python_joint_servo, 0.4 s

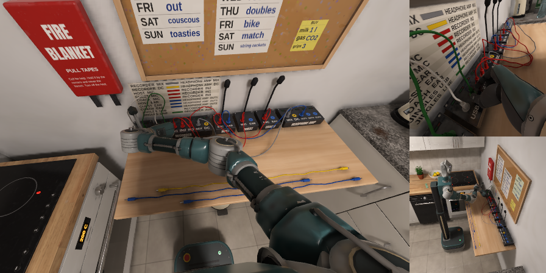R joints 59 -8 -83 65 3 -105 164, 630 117 993, 72 9 -69, 13 -99 1, 6, tips 16 32 124, 15 63 126, 7 44 71, -10 41 62, -21 39 57. Torso joints 813. Base. Head -7 52. Camera 130 -9 1527, 61 -7 -79, -12 -99 0
arm.servo_j([1.035, -0.146, -1.452, 1.128, 0.051, -1.840, 2.868])
arm.gripper.move(0.006)
arm.move_thumb(0.016, 0.032, 0.124)
arm.move_index(0.015, 0.063, 0.126)
arm.move_middle(0.007, 0.044, 0.071)
arm.move_ring(-0.010, 0.041, 0.062)
arm.move_little(-0.021, 0.039, 0.057)
torso.move(0.813)
base.move(0.000, 0.000, 0.000)
head.move(-0.121, 0.900)

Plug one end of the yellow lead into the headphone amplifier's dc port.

arm.servo_j([1.046, 0.025, -1.476, 1.509, 0.070, -1.962, 2.795])
arm.move_thumb(0.015, 0.032, 0.124)
arm.move_index(0.016, 0.063, 0.125)
arm.move_middle(0.007, 0.044, 0.074)
arm.move_ring(-0.010, 0.041, 0.065)
arm.move_little(-0.021, 0.039, 0.059)
